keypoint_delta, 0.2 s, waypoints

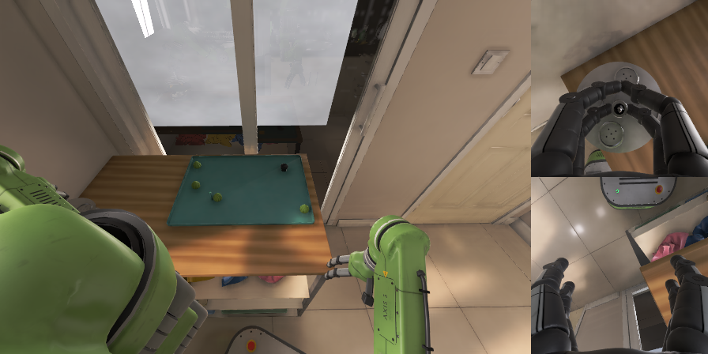R 253 604 174, 0 100 0, -91 0 42, 126, tips 18 -74 147, 18 74 147, -18 74 147, -18 -74 147. L -640 474 338, -43 87 26, 51 0 86, 0, tips 18 7 143, 18 -5 142, -18 -16 146, -18 16 146. Base. Head 25 46. Camera 664, 0 72 70, 100 0 0

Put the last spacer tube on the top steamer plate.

R500500500500500500500500500 L500503500t500494497i500506497m500520492r500480492 B500500500 E499500
